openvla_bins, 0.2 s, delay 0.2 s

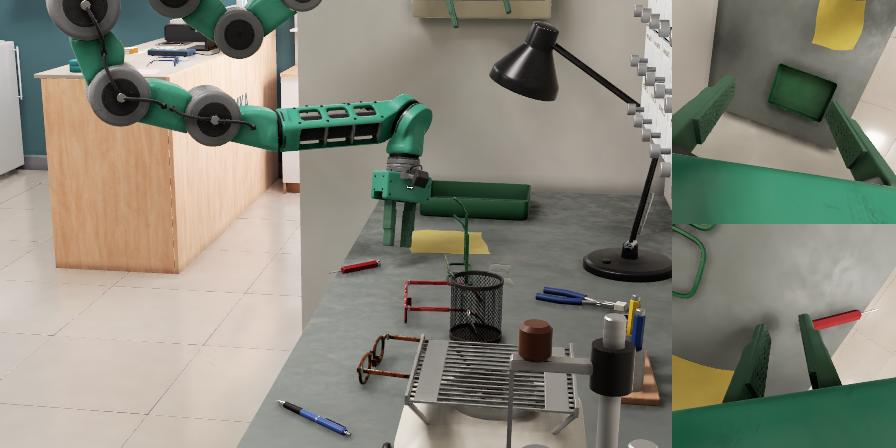R 115 44 1989, -8 100 -3, -80 -8 -60, 32. L 311 -449 2257, 22 97 -6, -95 23 19, 104. Camera 608, -1 -96 -27

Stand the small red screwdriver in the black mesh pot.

125 126 127 135 102 131 78 128 128 128 128 128 128 255
